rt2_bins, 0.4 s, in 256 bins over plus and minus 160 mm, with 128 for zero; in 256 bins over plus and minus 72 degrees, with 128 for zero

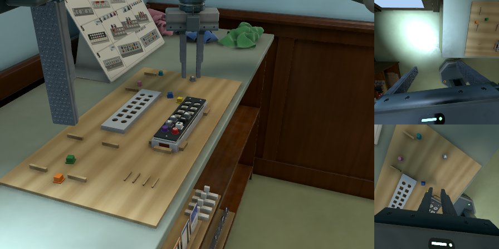R 524 -432 82, 0 1 -100, -97 -25 0, 27. L 540 260 283, 0 0 -100, 0 -100 0, 128. Base. Camera 358 489 459, 16 -85 -50, -98 -19 1

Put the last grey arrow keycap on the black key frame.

0 137 63 116 129 128 148 201 128 128 128 128 128 128 0 128 128 128
